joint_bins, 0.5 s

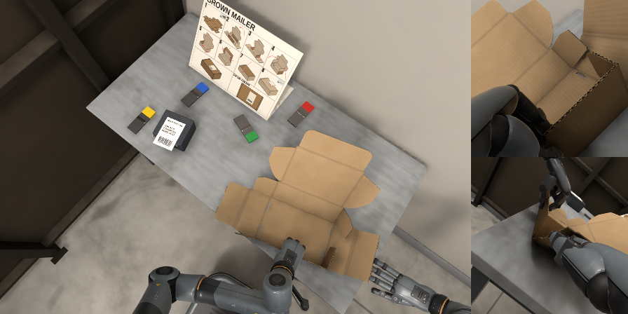R joints 12 48 1 96 94 -92 -68, 503 -323 856, 2 16 -99, 12 98 16, 28, tips 58 103 74, 33 143 96, 6 152 103, -22 144 97. L joints 16 19 -58 121 -14 -92 61, 446 -12 851, 8 0 -100, -100 4 -8, 0, tips 18 -37 122, 24 -51 123, 6 -48 124, -14 -42 57. Torso joints 630. Base. Camera 360 163 1827, 28 14 -95, 49 -87 1

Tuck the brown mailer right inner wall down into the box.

159 123 104 144 124 115 149 76 128 128 128 128 128 128 128 128 128 128 128 128 127 129 127 127 127 130 129 0 128 128 128 128 128 128 128 128 128 128 128 128 128 128 128 128
